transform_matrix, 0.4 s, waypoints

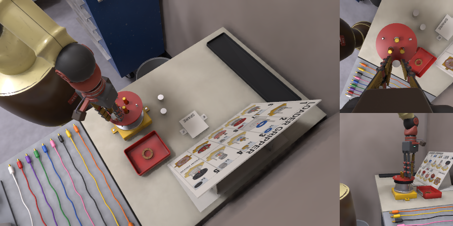R 525 -36 151, 1 0 -100, 99 12 1, 29. Base. Camera 851 -189 784, -23 35 -91, 89 45 -5
matrix: -0.122 0.993 0.006 0.525 0.993 0.122 0.001 -0.036 0.001 0.006 -1.000 0.151; gripper: 0.029
base: 0.000 0.000 0.000

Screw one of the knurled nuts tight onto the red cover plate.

matrix: -0.167 0.986 0.004 0.525 0.986 0.167 0.001 -0.036 0.000 0.005 -1.000 0.151; gripper: 0.000
